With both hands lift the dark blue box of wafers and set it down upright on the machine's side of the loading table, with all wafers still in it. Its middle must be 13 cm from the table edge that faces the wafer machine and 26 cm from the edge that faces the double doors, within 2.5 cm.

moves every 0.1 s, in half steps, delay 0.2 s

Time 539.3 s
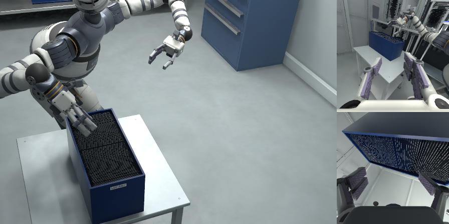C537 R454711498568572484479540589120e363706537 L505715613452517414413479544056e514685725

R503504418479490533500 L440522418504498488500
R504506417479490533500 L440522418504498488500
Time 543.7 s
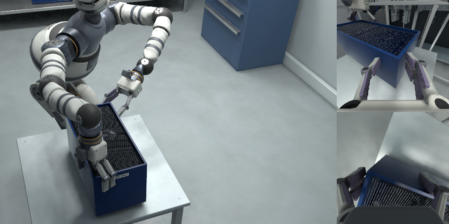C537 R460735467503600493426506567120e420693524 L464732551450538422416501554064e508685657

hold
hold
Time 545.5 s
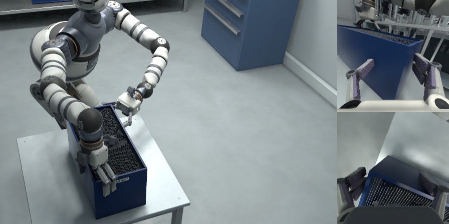C537 R461738465503600491426508566120e421694524 L462742544447505415416483552104e507721658

R503498508500498500500 L502502484503498505500
R502500511501496497500e485512496 L502500482506496506500e493494490
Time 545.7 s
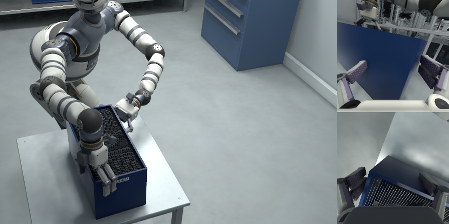C537 R461738465503600492426508566120e420694524 L461743540447500415417479552120e502728654

R504500509 L505500482
L505500482
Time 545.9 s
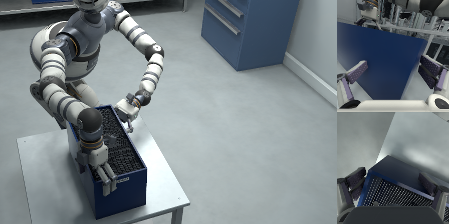C537 R461738466504600492425508566120e420695524 L461744540447500415417479551120e501728654

hold
hold
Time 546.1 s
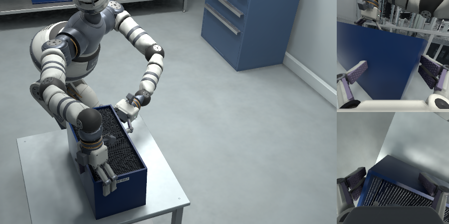C537 R461738466504600492425508566120e420695524 L461744540447500415417479551120e501728654

R504496509 L505498482
R505494511 L504494481504496507500
R507488510 L504488481
R507480510 L502480482506498508500
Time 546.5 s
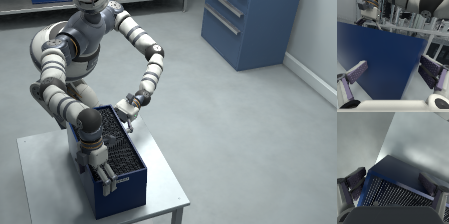C537 R461738466504600492425508566120e420695524 L461744540447500415417479552120e501728654

R505470511 L502468482
R503462512 L500458483
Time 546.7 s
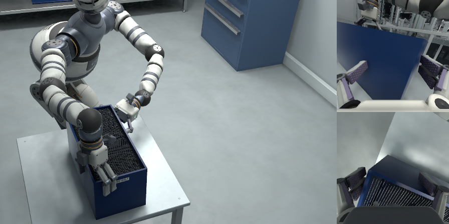C537 R461738466504600492425508566120e420695524 L461744540447500415417479552120e501728654

R506468513 L500466486
L500478483504494507500
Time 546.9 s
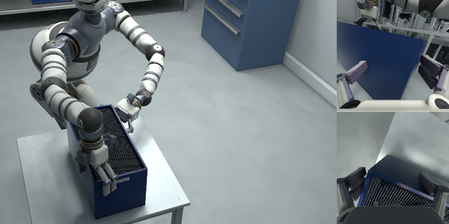C537 R461737465503600493425507566120e422694524 L461742540446500416418478552120e502727654

L502486482
R507488510497498492500
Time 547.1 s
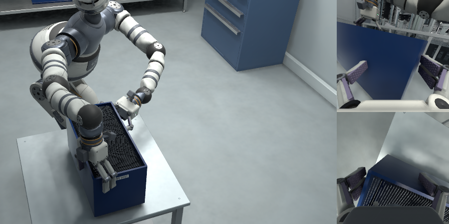C537 R461734466502600493425506566120e423693524 L461740540446500416418478553120e503725654

hold
hold
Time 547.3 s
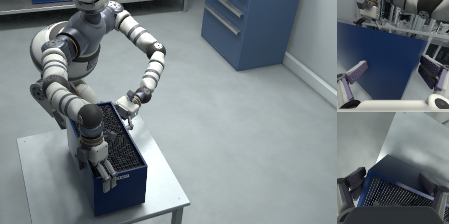C537 R461734466502600493425506566120e423693524 L461740540446500416418478553120e503725654

hold
R501480509 L495480482
